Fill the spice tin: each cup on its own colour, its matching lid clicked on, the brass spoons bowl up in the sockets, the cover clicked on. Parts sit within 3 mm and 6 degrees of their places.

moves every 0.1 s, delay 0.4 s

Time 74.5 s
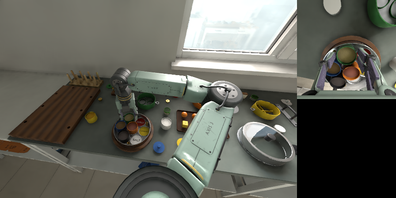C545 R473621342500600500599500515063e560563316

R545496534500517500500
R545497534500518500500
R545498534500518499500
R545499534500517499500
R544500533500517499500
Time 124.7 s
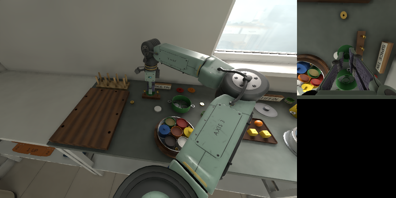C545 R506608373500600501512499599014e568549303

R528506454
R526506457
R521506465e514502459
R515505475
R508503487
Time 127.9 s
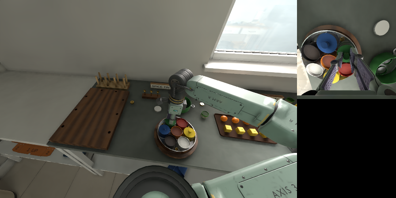C545 R530621335500600500512500599026e588554266

R501491500
R503482502
R511478507
R521480514
R532486522
R540493526
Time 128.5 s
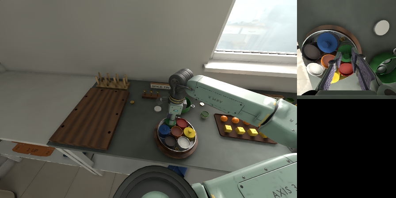C545 R530618335500600500512500599028e588553265

R543497528
R543499529
R544500529
R545501529
R544503529501500499500
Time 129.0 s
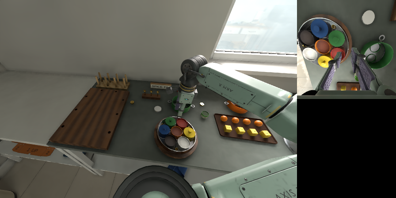C545 R545610345499600500512501599028e588553266

R544504529
R544505529
R544506529
R544507529
R544509529
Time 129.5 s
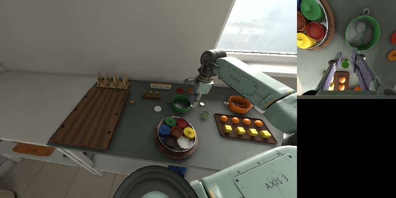C545 R568611361499600500512500599028e587557274

R541510528
R539510527
R532508522
R522506515
R511503508
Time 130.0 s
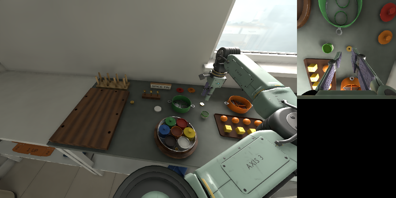C545 R592614376499600499512501599028e582562288

R504501504
hold
hold
hold
B500498500
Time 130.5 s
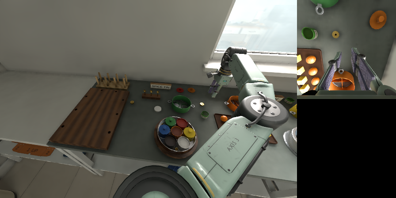C545 R604617384499600500512500599028e577565298

B500496500
B501494500
B501492500
B501489500
B501486500
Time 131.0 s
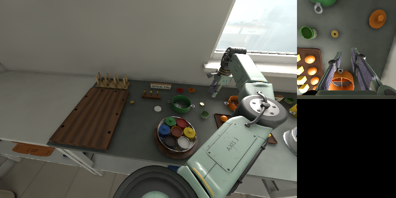C545 R604617384500600500512500599028e577565298

B502484500
B502482500
B502480500
B502478500
B502475500
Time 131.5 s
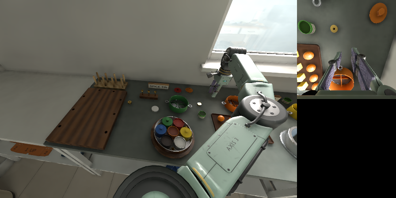C545 R604617384500600500512500599028e578565298

B502473499
B503471499
B503469500
B503467500
B503465500
